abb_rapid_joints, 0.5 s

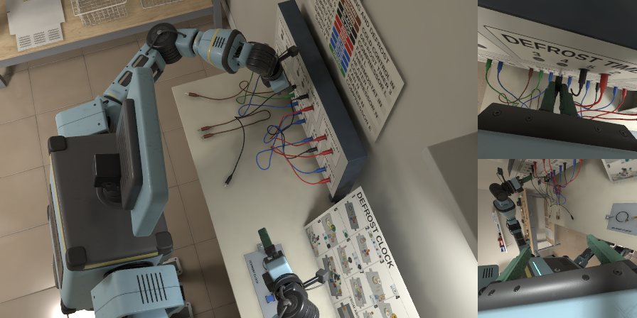R joints -16 109 53 110 -23 65 -165, 407 -232 388, 2 84 -55, 23 -54 -81, 110. L joints 118 45 -85 87 77 -80 43, 639 282 264, 46 -1 -89, 0 -100 1, 11. Torso joints 456. Base. Camera 257 -527 1623, 10 41 -91, 96 -29 -2
T_ROB_R: MoveAbsJ [-16.4,109.2,53.2,110.3,-22.7,65.3,-165.0], vmax, fine, tool0;
T_ROB_R: g_MoveTo 110.0;
T_ROB_L: MoveAbsJ [118.2,44.9,-85.4,86.7,76.9,-79.7,42.8], vmax, fine, tool0;
T_ROB_L: g_MoveTo 11.3;
Set_torso [456.2];
Set_base [0.0,0.0,0.0];

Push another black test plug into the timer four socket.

T_ROB_L: MoveAbsJ [117.9,43.3,-85.2,83.6,76.8,-79.3,41.3], vmax, fine, tool0;
T_ROB_L: g_MoveTo 0.0;
